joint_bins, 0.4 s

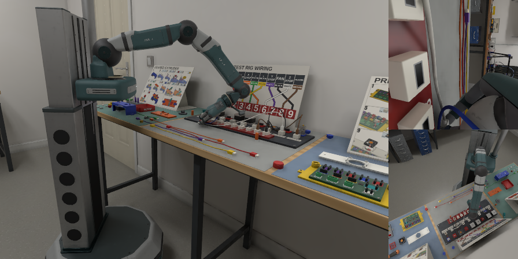R joints -4 68 70 98 120, 472 53 21, -54 48 -69, -67 -74 0, 0, tips 15 38 124, 17 59 126, 7 44 70. Torso joints 641. Base. Camera 352 -1051 297, 7 96 -27, 100 -7 3

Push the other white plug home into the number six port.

128 98 141 144 128 0 127 122 130 126 134 131 128 128 125 128 128 128 128
